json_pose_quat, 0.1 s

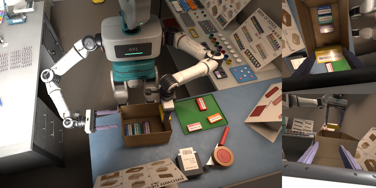R 444 -139 162, 2 100 0, 100 -2 -1, 76. L 470 123 239, -1 1 -100, -100 -1 1, 95. Base. Camera 886 -30 1086, -54 5 -84, 11 99 -1
{"right": {"position": [0.444, -0.139, 0.162], "rotation": [0.496, -0.507, -0.496, -0.501], "gripper": 0.076}, "left": {"position": [0.470, 0.123, 0.239], "rotation": [0.000, -0.712, 0.702, 0.004], "gripper": 0.095}, "base": [0.000, 0.000, 0.000]}

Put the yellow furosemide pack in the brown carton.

{"right": {"position": [0.443, -0.139, 0.162]}, "left": {"position": [0.473, 0.088, 0.237], "rotation": [0.000, -0.706, 0.708, 0.000], "gripper": 0.093}}
